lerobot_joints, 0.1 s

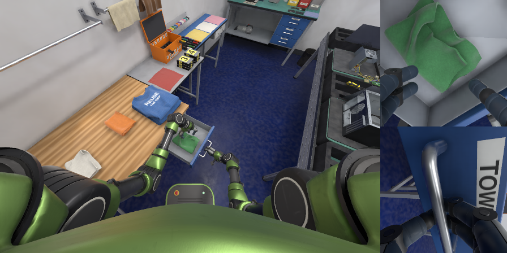R joints 11 -12 72 37 -50 -82, 444 -126 723, 63 71 -31, 21 23 95, 0, tips 0 -5 141, 12 -5 142, -12 -3 143. L joints -18 10 85 37 -76 118, 512 13 836, -4 -2 -100, 22 -98 1, 62, tips 0 40 145, 12 -39 147, -12 -39 147. Torso joints 693. Base. Head 0 60. Camera 100 0 1681, 50 0 -87, 0 -100 0
{"right_j1.pos": 11.5, "right_j2.pos": -11.7, "right_j3.pos": 72.4, "right_j4.pos": 37.2, "right_j5.pos": -49.7, "right_j6.pos": -81.8, "right_grip.pos": 0, "right_thumb_x.pos": 0.0, "right_thumb_y.pos": -4.9, "right_thumb_z.pos": 141.3, "right_index_x.pos": 11.5, "right_index_y.pos": -4.7, "right_index_z.pos": 142.3, "right_middle_x.pos": -11.5, "right_middle_y.pos": -3.0, "right_middle_z.pos": 143.1, "left_j1.pos": -17.6, "left_j2.pos": 9.6, "left_j3.pos": 84.6, "left_j4.pos": 36.6, "left_j5.pos": -75.8, "left_j6.pos": 117.9, "left_grip.pos": 49, "left_thumb_x.pos": 0.0, "left_thumb_y.pos": 40.1, "left_thumb_z.pos": 145.1, "left_index_x.pos": 11.5, "left_index_y.pos": -39.4, "left_index_z.pos": 146.8, "left_middle_x.pos": -11.5, "left_middle_y.pos": -39.4, "left_middle_z.pos": 146.6, "t1.pos": 692.7, "forward.pos": 0.0, "left.pos": 0.0, "turn_left.pos": 0.0, "pan.pos": -0.1, "tilt.pos": 60.1}

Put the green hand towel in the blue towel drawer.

{"right_j1.pos": 11.8, "right_j2.pos": -11.8, "right_j3.pos": 72.7, "right_j4.pos": 37.0, "right_j5.pos": -50.0, "right_j6.pos": -81.8, "right_grip.pos": 0, "right_thumb_x.pos": 0.0, "right_thumb_y.pos": 18.6, "right_thumb_z.pos": 125.3, "right_index_x.pos": 11.5, "right_index_y.pos": -21.0, "right_index_z.pos": 131.6, "right_middle_x.pos": -11.5, "right_middle_y.pos": -20.4, "right_middle_z.pos": 131.4, "left_j1.pos": -17.7, "left_j2.pos": 17.0, "left_j3.pos": 72.4, "left_j4.pos": 40.0, "left_j5.pos": -81.7, "left_j6.pos": 105.7, "left_grip.pos": 54, "left_thumb_x.pos": 0.0, "left_thumb_y.pos": 43.0, "left_thumb_z.pos": 145.1, "left_index_x.pos": 11.5, "left_index_y.pos": -42.4, "left_index_z.pos": 146.8, "left_middle_x.pos": -11.5, "left_middle_y.pos": -42.1, "left_middle_z.pos": 146.6, "t1.pos": 692.9, "forward.pos": 0.0, "left.pos": 0.0, "turn_left.pos": 0.0, "pan.pos": 0.0, "tilt.pos": 60.1}
